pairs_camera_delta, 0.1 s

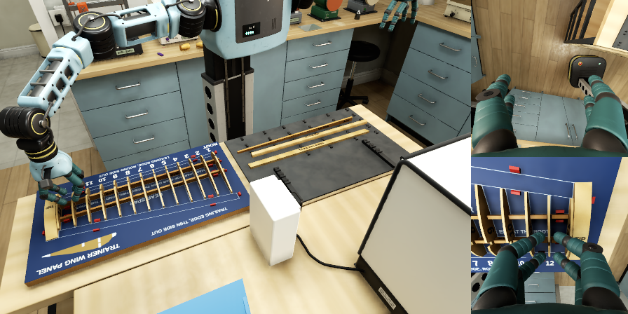R -427 94 757, 3 75 66, -92 27 -26, 11, tips 18 -14 131, 19 14 131, -19 14 131, -19 -14 131. L 608 -503 1109, 3 75 66, -83 38 -40, 112, tips 19 66 131, 19 -66 131, -19 -66 131, -19 66 131. Base. Camera 1482, -3 -75 -66

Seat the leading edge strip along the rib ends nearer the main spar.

R: position x=+9 y=-11 z=-4 rotation rx=+0.0 ry=-1.5 rz=-1.3 grip=+8 thumb thumb_x=+0 thumb_y=-4 thumb_z=+0 index index_x=+0 index_y=+4 index_z=+0 middle middle_x=+0 middle_y=+3 middle_z=+0 ring ring_x=+0 ring_y=-4 ring_z=+0 | L: position x=+0 y=+0 z=+0 rotation rx=+0.0 ry=+0.0 rz=+0.0 | base forward=+0 left=+0 turn_left=+0.0
